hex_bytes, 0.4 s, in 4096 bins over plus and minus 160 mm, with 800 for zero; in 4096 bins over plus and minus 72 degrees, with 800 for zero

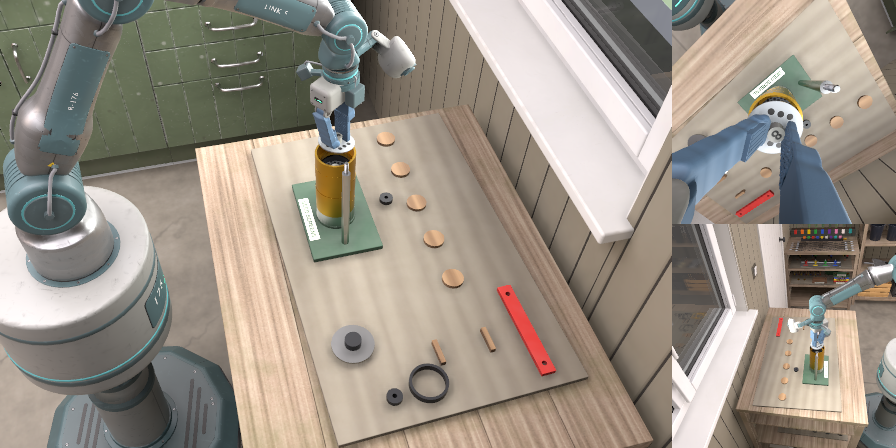R 9 933 1010, 1 100 1, 65 -1 76, 19. Base. Camera 1182, 0 77 64, 100 0 0

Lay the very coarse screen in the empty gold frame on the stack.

8027E188B800800800E66800800800
